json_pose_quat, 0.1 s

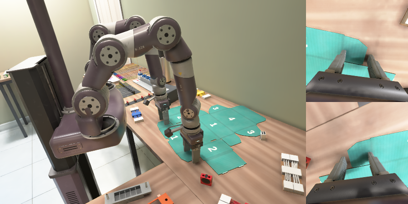R 380 -185 898, -1 8 -100, -13 99 8, 60. L 343 117 898, 1 -8 -100, -13 99 -8, 60. Base. Camera 172 -792 1461, 12 89 -44, 97 -20 -13
{"right": {"position": [0.380, -0.185, 0.898], "rotation": [0.002, 0.068, -0.997, -0.042], "gripper": 0.060}, "left": {"position": [0.343, 0.117, 0.898], "rotation": [0.002, -0.067, 0.997, -0.038], "gripper": 0.060}, "base": [0.000, 0.000, 0.000]}

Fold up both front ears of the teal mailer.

{"right": {"position": [0.378, -0.185, 0.884], "rotation": [-0.001, 0.068, -0.997, -0.041]}, "left": {"position": [0.341, 0.118, 0.885], "rotation": [0.005, -0.068, 0.997, -0.039]}}
